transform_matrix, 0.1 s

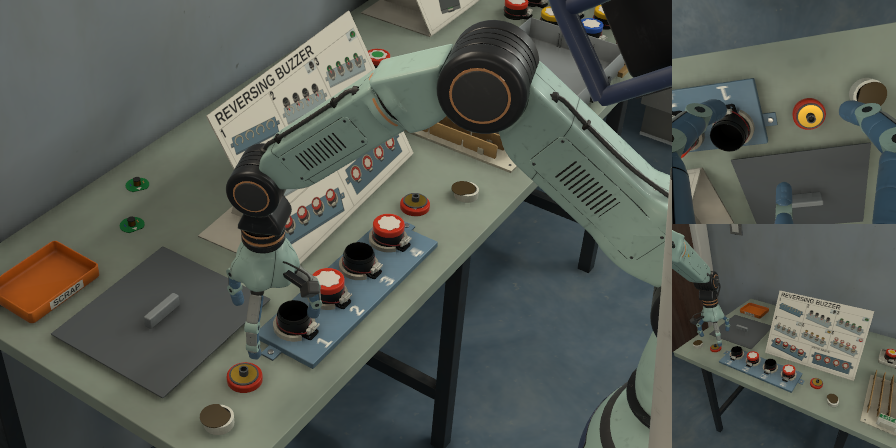R 516 173 908, 0 -1 -100, 61 79 -1, 114, tips 0 -66 147, 56 32 147, -55 32 147. Base. Camera -231 1038 1996, 46 -63 -62, -81 -59 1
matrix: -0.790 0.614 -0.001 0.516 0.614 0.790 -0.013 0.173 -0.008 -0.011 -1.000 0.908; gripper: 0.114; thumb: 0.000 -0.066 0.147; index: 0.056 0.032 0.147; middle: -0.055 0.032 0.147
base: 0.000 0.000 0.000

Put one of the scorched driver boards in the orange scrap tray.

matrix: -0.696 0.718 0.005 0.513 0.718 0.696 -0.008 0.219 -0.009 -0.002 -1.000 0.899; gripper: 0.097; thumb: 0.000 -0.061 0.147; index: 0.046 0.026 0.147; middle: -0.045 0.026 0.147
